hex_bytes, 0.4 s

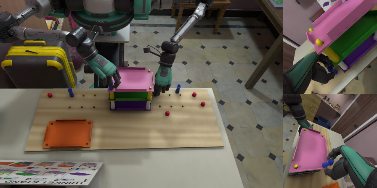R -96 654 553, 3 100 -2, 88 -4 -47, 28, tips 15 26 124, 23 69 125, 6 69 125, -10 41 63, -21 39 57. L 117 811 643, -7 100 1, 16 0 99, 12, tips 15 -32 124, 24 -60 125, 6 -58 126, -10 -40 66, -21 -39 60. Camera 862, 4 80 60, 100 -5 0

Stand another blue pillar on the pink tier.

7E27645DD8007FE84FB4C8008008008008008008008008008018028107FC7FF8128067E96BF7F8801854FFF8117777C87F88247E87FB8347DA8018017D97FE7FF7E5
